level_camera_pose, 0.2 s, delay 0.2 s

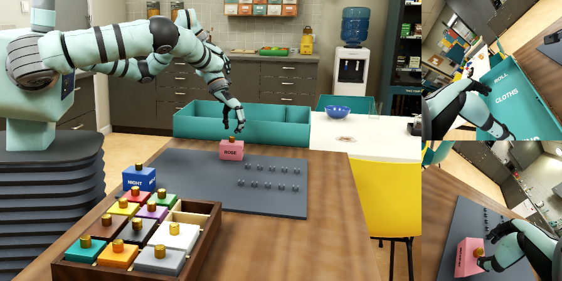R 71 330 1256, 0 100 0, 64 0 -77, 37, tips 13 15 104, 20 64 105, 5 64 105. L 15 198 1544, 0 100 0, -99 0 -12, 81, tips 13 10 103, 18 -89 104, 3 -90 105. Base. Camera 438, 0 28 96, 100 -1 0
R518582564500600500564500423037t500500500i500500500m500500500 L504549636500600500401500488081t500500500i500500500m500500500 B500500500

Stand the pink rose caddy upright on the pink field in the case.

R518583564500600500564500423037m499501500
